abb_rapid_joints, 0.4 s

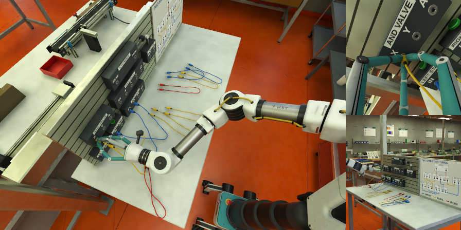R joints 61 19 -93 75 -25 -62 -73, 832 -17 217, 99 -4 -14, -14 1 -99, 6, tips 0 -7 196, 8 6 197, -8 7 197. Torso joints 476. Base. Camera 472 135 899, 14 -47 -87, -95 -32 2
MoveAbsJ [60.8,18.8,-92.8,74.5,-25.1,-61.9,-73.4], vmax, fine, tool0;
g_MoveTo 5.8;
Set_thumb [0.0,-6.7,196.2];
Set_index [8.5,6.3,197.3];
Set_middle [-8.4,6.6,196.9];
Set_torso [475.8];
Set_base [0.0,0.0,0.0];

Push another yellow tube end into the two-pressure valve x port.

MoveAbsJ [60.6,19.0,-92.6,75.1,-25.3,-62.2,-73.5], vmax, fine, tool0;
g_MoveTo 23.4;
Set_thumb [0.0,12.5,188.9];
Set_index [-19.0,-10.8,183.4];
Set_middle [17.0,-10.4,184.3];
Set_base [0.2,0.0,0.0];
